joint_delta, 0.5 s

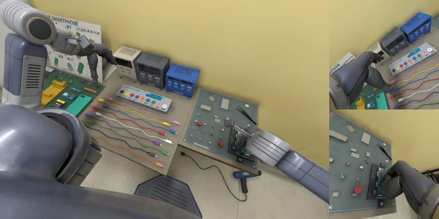R joints 59 67 -106 126 25 -91 90, 404 -197 38, 0 0 -100, 94 -35 0, 0, tips 21 44 80, 17 48 124, 6 44 75, -10 40 66, -22 39 60. L joints 85 69 -46 114 73 -102 12, 390 392 236, 0 0 -100, -100 0 0, 96, tips 15 12 123, 21 -106 124, 4 -106 125, -13 -107 122, -28 -104 102. Torso joints 523. Base. Camera 99 27 571, 52 21 -83, 37 -93 0

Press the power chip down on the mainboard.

R504498494500495504500500t500500500i500500500m500500500r500500500l500500500 B500500500
